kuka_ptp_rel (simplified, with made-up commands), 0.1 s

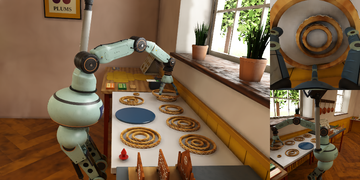R joints -30 62 52 -4 61 -15, 566 340 853, -1 0 -100, 68 73 -1, 142, tips 0 -91 141, 76 42 143, -78 43 142. Torso joints 289. Base. Camera 134 -1335 1359, 10 96 -28, 99 -9 5

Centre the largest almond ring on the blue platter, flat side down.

PTP_REL {A1 0.71, A2 -3.64, A3 7.31, A4 -0.14, A5 -3.68, A6 -0.75}
